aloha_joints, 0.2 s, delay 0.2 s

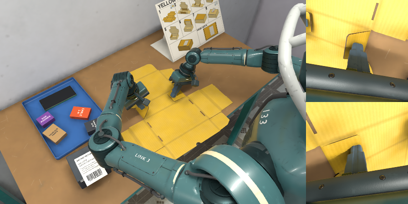R joints 64 20 -81 57 91 -61 30, 564 -66 23, 2 42 -91, -1 91 42, 0. L joints 70 26 -84 64 91 -67 34, 563 108 61, 1 -33 -94, 1 94 -33, 0. Torso joints 480. Base. Camera 3 416 879, 52 -34 -78, -55 -83 -1
[1.219, 0.450, -1.474, 1.120, 1.583, -1.173, 0.592, 0.00, 1.120, 0.350, -1.421, 1.000, 1.591, -1.072, 0.523, 0.00, 0.480, 0.000, 0.000, 0.000]

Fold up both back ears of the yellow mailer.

[1.131, 0.341, -1.428, 0.999, 1.608, -1.083, 0.526, 0.00, 1.159, 0.446, -1.402, 1.127, 1.594, -1.132, 0.569, 0.00, 0.480, 0.000, 0.000, 0.000]
